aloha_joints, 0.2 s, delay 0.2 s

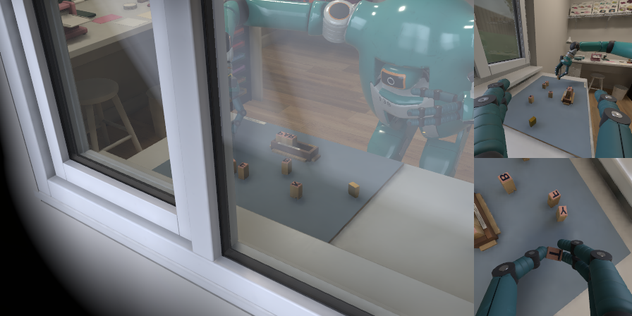R joints 89 92 -55 103 102 -58 58, 589 -298 845, 36 36 -86, 87 -46 17, 17, tips 0 -17 145, 12 15 145, -12 18 146. L joints 38 62 14 122 -57 50 -133, 481 168 989, 33 -94 -7, -95 -32 -2, 126, tips 0 75 145, 12 -74 147, -12 -74 147. Torso joints 329. Camera 1596 551 1521, -67 -55 -50, -61 79 -5
[0.661, 1.081, 0.251, 2.121, -1.001, 0.871, -2.318, 1.00, 0.000, 0.075, 0.145, 0.012, -0.074, 0.147, -0.012, -0.074, 0.147, 1.556, 1.609, -0.965, 1.791, 1.782, -1.015, 1.007, 0.13, 0.000, -0.017, 0.145, 0.012, 0.015, 0.145, -0.012, 0.018, 0.146, 0.329]

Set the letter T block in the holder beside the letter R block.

[0.661, 1.081, 0.252, 2.121, -1.001, 0.872, -2.319, 1.00, 0.000, 0.075, 0.145, 0.012, -0.074, 0.147, -0.012, -0.074, 0.147, 1.591, 1.608, -0.932, 1.830, 1.816, -1.075, 0.984, 0.00, 0.000, -0.010, 0.143, 0.012, 0.012, 0.145, -0.012, 0.009, 0.143, 0.329]
